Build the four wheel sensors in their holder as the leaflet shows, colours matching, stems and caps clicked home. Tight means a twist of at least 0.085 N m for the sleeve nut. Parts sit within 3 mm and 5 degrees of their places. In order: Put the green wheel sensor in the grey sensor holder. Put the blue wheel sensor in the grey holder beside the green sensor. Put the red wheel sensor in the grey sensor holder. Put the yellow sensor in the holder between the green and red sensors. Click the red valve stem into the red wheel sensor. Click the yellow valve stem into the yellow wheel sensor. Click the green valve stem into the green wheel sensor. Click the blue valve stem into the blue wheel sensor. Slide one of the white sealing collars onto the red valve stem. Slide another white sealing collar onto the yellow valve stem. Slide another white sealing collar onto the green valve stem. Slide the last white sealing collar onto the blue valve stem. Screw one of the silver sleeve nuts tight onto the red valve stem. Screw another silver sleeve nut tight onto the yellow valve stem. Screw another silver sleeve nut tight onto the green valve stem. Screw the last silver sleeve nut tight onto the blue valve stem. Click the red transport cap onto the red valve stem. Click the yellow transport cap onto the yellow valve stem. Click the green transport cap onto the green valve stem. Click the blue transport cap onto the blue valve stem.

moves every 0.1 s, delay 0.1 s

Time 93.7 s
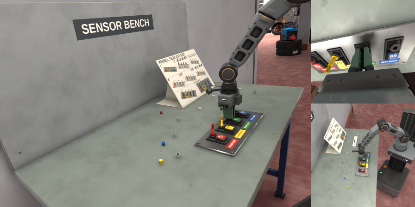C520 R567601454499600501565500576008e617486433

hold
R501500499500500500510
hold
hold
hold
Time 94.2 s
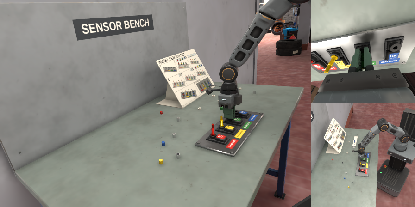C520 R567601454499600501565500576011e617486433

hold
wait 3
R500497500
R500491500500500500509
R500479501
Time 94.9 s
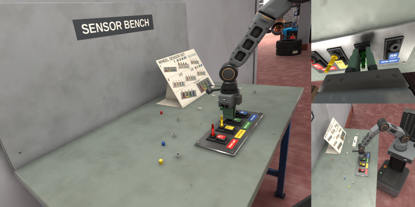C520 R567600454499600501565500576018e618485433

R500467503
R503465510
R506471520
R508482534
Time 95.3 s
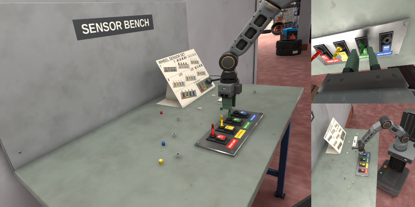C520 R568588456499600501565500576027e623478432

R511493545
R513499551
R513500552
R513500552500500500500
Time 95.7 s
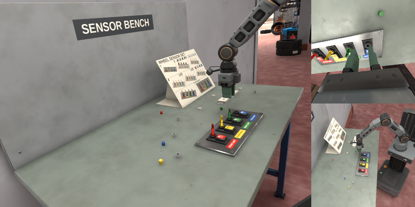C520 R573583475499600500565500576027e628478440

R513501552
R513501552
R513501551
R513503551
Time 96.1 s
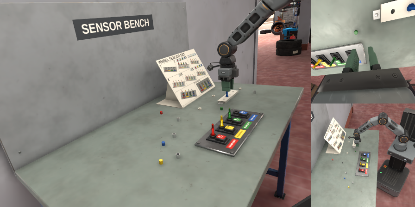C520 R580583498499600500565500576027e631484451

R513507551
R513510550
R512512547
R509513537
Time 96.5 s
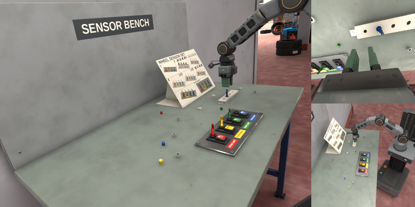C520 R587586520500600500565500576027e633494463

R506513526
R503510513
R501506505
hold
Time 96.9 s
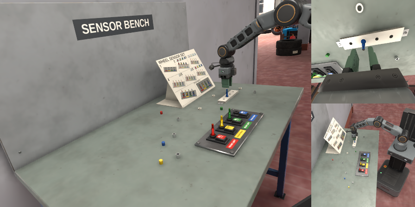C520 R590591532500600500565500576027e634504470

hold
hold
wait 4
R500501499
R500503499
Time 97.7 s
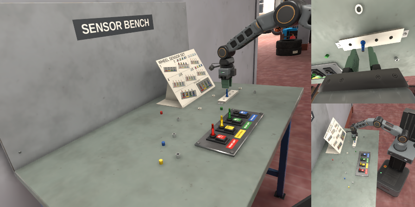C520 R590592533500600501565500576027e634505470

R500509500
R500515500500499500500
R500519500
R499519500
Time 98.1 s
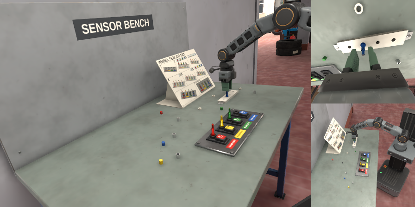C520 R590597532500600501565500576027e634507470

R500518499
R500515500
R500510500
R500504500
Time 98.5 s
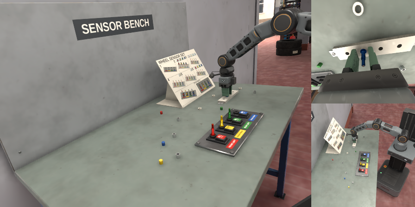C520 R590604532500600501564500576027e633512472

hold
R500501500500500500473
hold
R500500500
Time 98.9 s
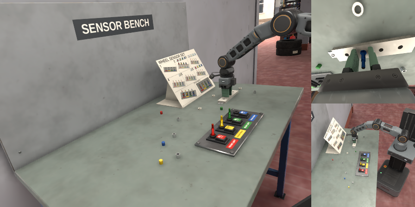C520 R590605532500600501564500576027e632513472

hold
hold
hold
hold
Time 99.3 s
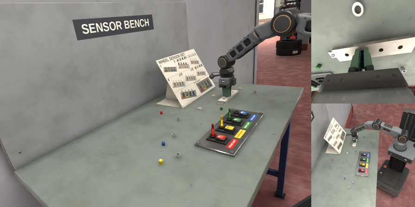C520 R590605533500600501564500576008e633513472

hold
R500496500
R500491499
R500480496
R499471491
R497473478
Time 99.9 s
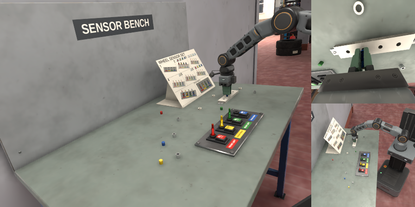C520 R590600532499600501564500576008e633509471

R496480464
R495487453
R494493448
R493497446
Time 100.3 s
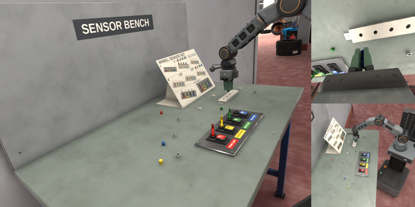C520 R588591517499600501565500576008e633494462

R493499445
R494500445
R494500446499501500500
R494501448
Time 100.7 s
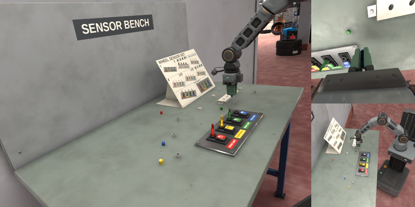C520 R584590493499600501565500576008e631483450

R494503451
R495508462
R497513476
R499514489
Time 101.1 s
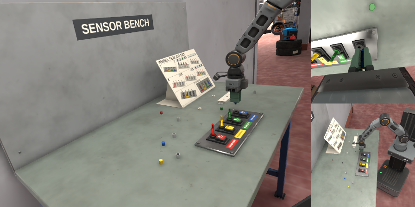C520 R581592472499600501565500576008e628479441

R499510497
R500505500
hold
R500500500
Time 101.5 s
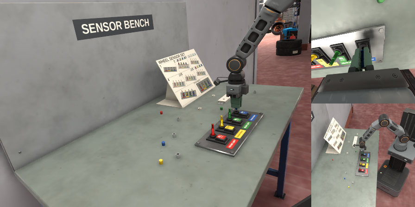C520 R580596469499600500565500576008e626481441

hold
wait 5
R500502500
R500504500
R500505500501499500500
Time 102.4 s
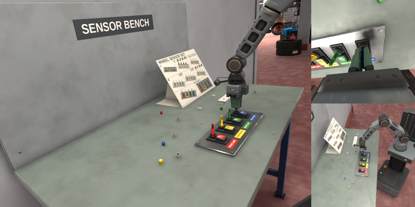C520 R580596469499600500565500576008e625481441

R500506500
R500506500
R500506500
R500505500
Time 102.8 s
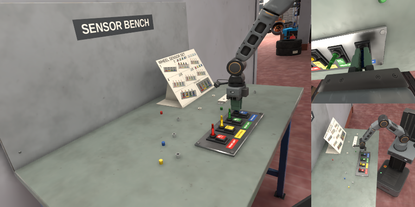C520 R580599469499600501564500576008e624482442

R500505500
R500506500
R500508500
R500510500
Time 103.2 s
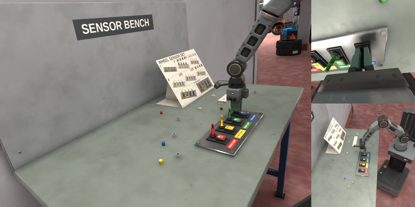C520 R580601469499600501564500576008e624483442

R500513500
R499500500
R500499500
hold
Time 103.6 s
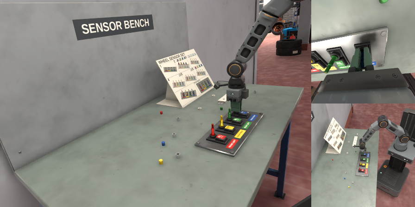C520 R580601470499600501565500576008e624483442

hold
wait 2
R500499500500500500510
hold
R500500500
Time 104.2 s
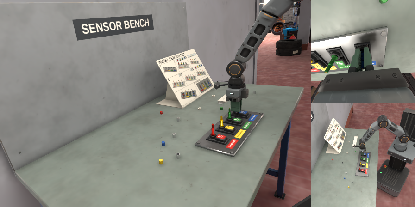C520 R580601470499600501565500576008e624483442

hold
hold
hold
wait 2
R500497500
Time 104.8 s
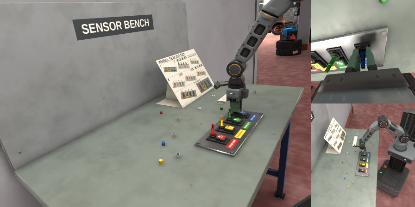C520 R580601470499600501564500576018e624483442

R500492500500500500514
R500479499
R499467499
R498459499499497499500
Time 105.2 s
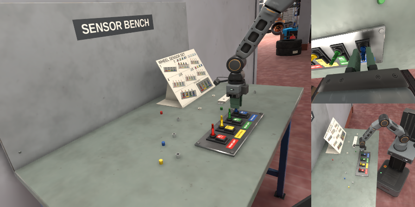C520 R580596469499600501564500576018e626480441

R495456498499493499500
R490457497500488500500
R487460495500485500500
R485462495500483500500
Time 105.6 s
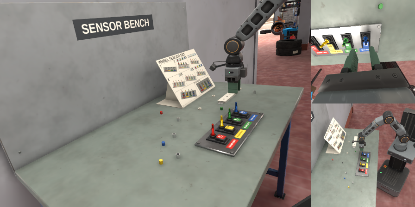C520 R577575468499600501554500584032e633472435

R485463495500482500500
R485463495500482500500
R485463495500482500500
R485466495500482500500
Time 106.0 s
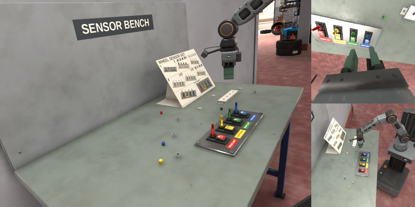C520 R570558466499600501528499596032e636468431

R485468495500482500500
R485469495500482499500
R485470495499482499500
R484470494499482500500
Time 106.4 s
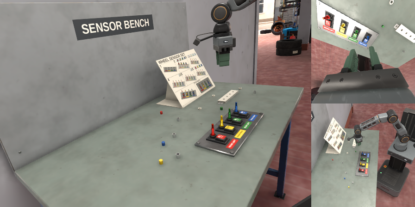C520 R564543464500600501501499600032e636467429

R485471495500483500500
R487474496500485500500
R489478496500487500500
R493486497500491500500
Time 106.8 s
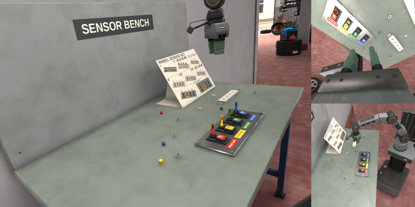C520 R557531462500600500476500597032e634468428

R497494499500496500500
hold
R499500500
hold
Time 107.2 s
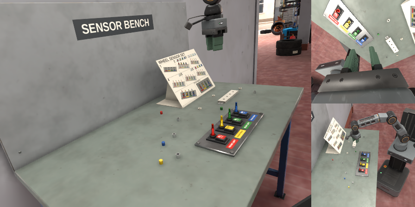C520 R556528462500600500470500595032e633469428

hold
B499500499
B493500492
B482500479
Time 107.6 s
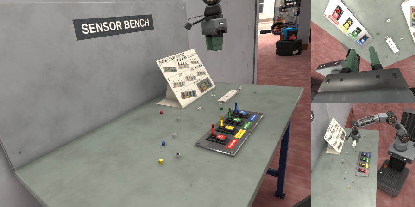C520 R556528462500600501470499595032e633469428

R502499502 B470501463
B459502450
R502499502 B451503440
B445503435
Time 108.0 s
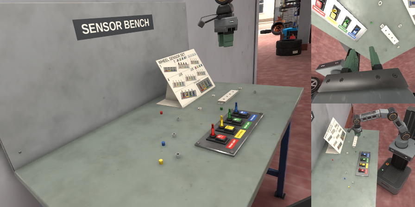C520 R577528484500600501482499598032e646469438

B441504431
R501500500 B440504430
B442504433
B447503441
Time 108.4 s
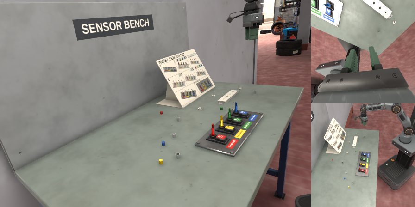C520 R614528512500600500501500600032e677469455

B456502450
R498500499 B466502461
B477501473
B489501489
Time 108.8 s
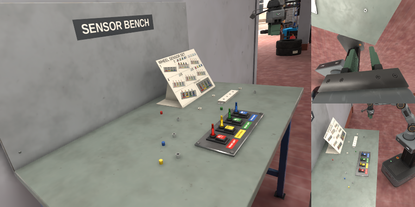C520 R650528529500600500518500598032e702469463

R497501498 B501500497
B511500494
R498500500 B520500487
B529500480
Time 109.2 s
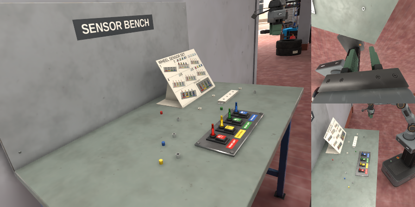C520 R652528531500600501520499598032e704469464

R500500501 B537499474
B544499469
B551499467
B556498466
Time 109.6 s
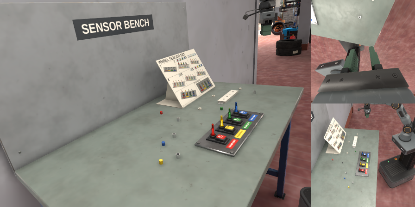C520 R645528539500600501527499596032e691469469

B561498462
B564498461
B566497459
B568497457
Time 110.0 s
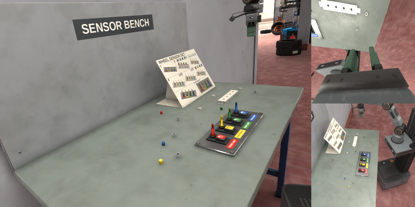C520 R630528556500600500539499592032e670469479

B569497459
B567497461
B564498461
B560498465
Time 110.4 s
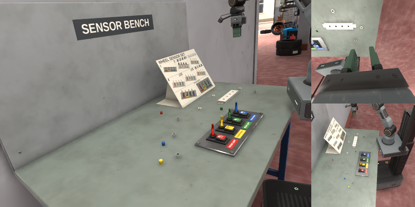C520 R618528575500600500551499586032e648469493

B556498466
B551498469
B544499475
B536499480
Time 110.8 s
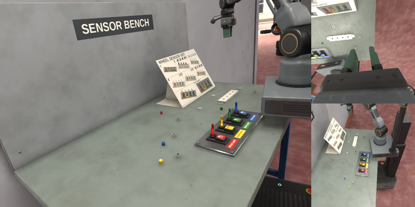C520 R610528590500600500559500581032e630469507

B528499483
R500500500 B520499488
B511500495
hold
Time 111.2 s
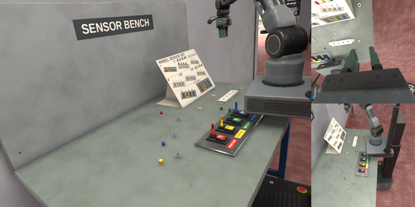C520 R607528598500600500563500578032e622469515

hold
hold
hold
hold
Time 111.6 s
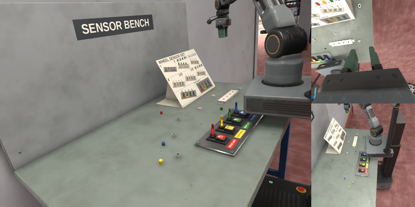C520 R606528598500600500563499578032e621469515

hold
R499502501500499500500
R498505504500497501500
R496512510499494503500
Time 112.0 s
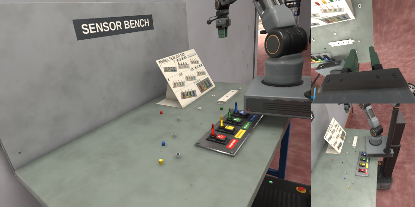C520 R606529598500600500562500579032e621469515

R493520516498490504500
R491527522498486505500
R489530525499484507500
R489531525500484508500
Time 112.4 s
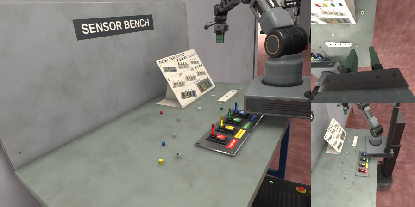C520 R604537605495600498550505587032e620476523

R489531525500484508500
R488532526500484507500
R488532526501484507500
R490529522501485507500
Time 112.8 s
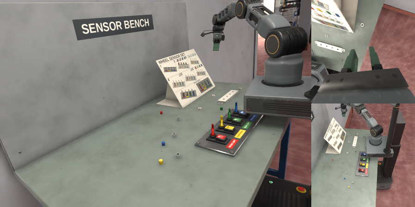C520 R599551616485599494526509596032e619492536

R491525518501487507500
R491527513501488507500
R489534504502487507500
R486540494502486507500
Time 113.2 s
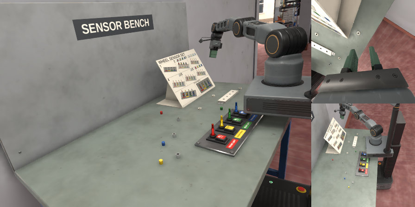C520 R595565625475596491501509600032e619515545

R485542485502486508500
R486544480503486508500
R487543478503487507500
R487540480503489506500
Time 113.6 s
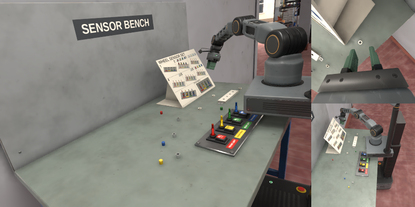C520 R588584618466593489478504598032e618513544

R490535486502491505500
R494526491501494504500
R498515495
R500506498
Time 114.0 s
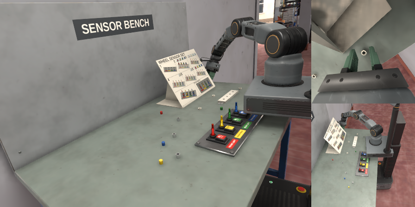C520 R584598613461591487467500594032e616515544

R500501500
hold
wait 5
R500503500
R500506500
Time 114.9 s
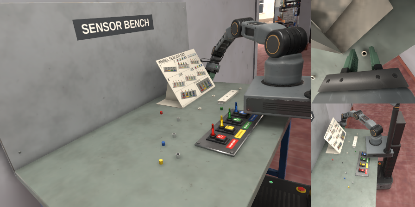C520 R584599612461591487467500594032e616516544

R499513499500499500500
R499517499
R499515499
R500508500
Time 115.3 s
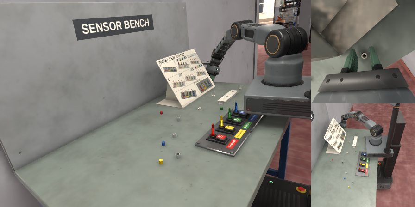C520 R584603612462591486466500594032e616519545

R500503500
R500501500
hold
R500500500500500500468
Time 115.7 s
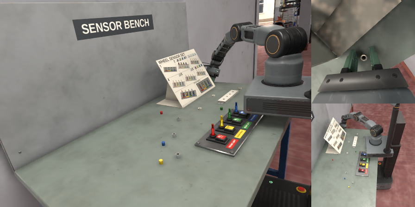C520 R584606612462591487466500594032e616521545

hold
hold
hold
hold
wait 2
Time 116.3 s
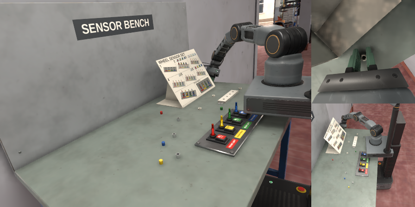C520 R584606612462591487466500594017e616521545

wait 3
R500496500
R501491501
R504482504500502499500
R509474509500504499500
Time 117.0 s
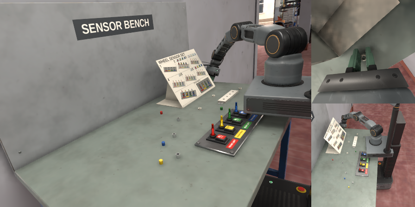C520 R584604612462591487466499594017e616520545

R516471517499507498500
R521474519498511497500
R516476506498513496500
R508476489499514496500
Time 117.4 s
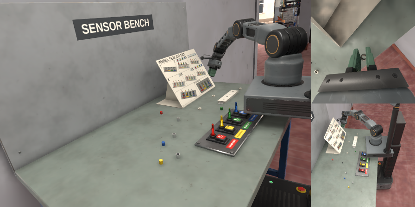C520 R590593618463592490477502597017e619517545

R499478474499513497500
R494482466499510497500
R492485463499508497500
R490487461499508498500
